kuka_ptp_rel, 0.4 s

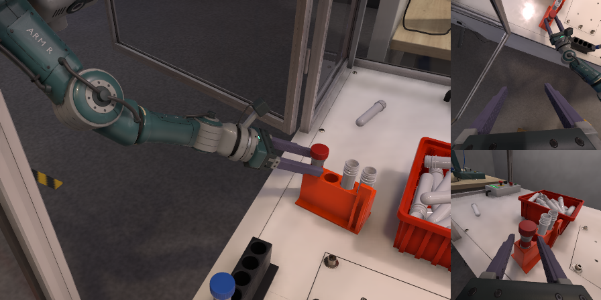R joints 26 19 -41 47 -63 -24 -71, 528 -263 106, 91 -17 -39, -18 -98 1, 48. L joints 90 9 -64 85 86 -109 -126, 348 4 398, 5 -11 -99, -36 -93 8, 80. Torso joints 749. Camera 164 -806 643, 25 74 -63, 95 -32 1

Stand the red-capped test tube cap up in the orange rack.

R: PTP_REL {A1 -14.33, A2 11.74, A3 0.43, A4 34.56, A5 18.18, A6 -15.08, A7 -18.27}
L: PTP_REL {A1 0.06, A2 -0.02, A3 0.00, A4 -0.14, A5 -0.04, A6 0.00, A7 -0.13}
